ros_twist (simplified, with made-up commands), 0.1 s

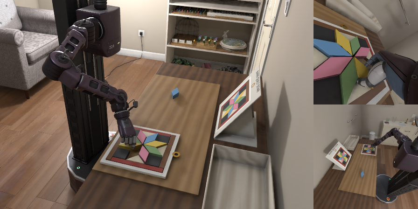R 441 -381 47, 1 -2 -100, 82 -58 2, 22, tips 13 14 105, 12 61 105, 6 37 57, -8 34 51, -18 34 46. Base. Camera 923 -1150 824, -36 76 -54, 89 45 3

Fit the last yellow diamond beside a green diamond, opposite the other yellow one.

twist: {linear: {x: 0.000, y: 0.000, z: 0.000}, angular: {x: 0.00, y: 0.00, z: 0.00}}
gripper: {position: 0.021}
thumb: {thumb_x: 0.002, thumb_y: -0.028, thumb_z: 0.000}
index: {index_x: -0.004, index_y: 0.027, index_z: 0.001}
middle: {middle_x: 0.000, middle_y: 0.000, middle_z: 0.000}
ring: {ring_x: 0.000, ring_y: 0.000, ring_z: 0.000}
little: {little_x: 0.000, little_y: 0.000, little_z: 0.000}
cmd_vel: {linear: {x: 0.000, y: 0.000}, angular: {z: 0.00}}
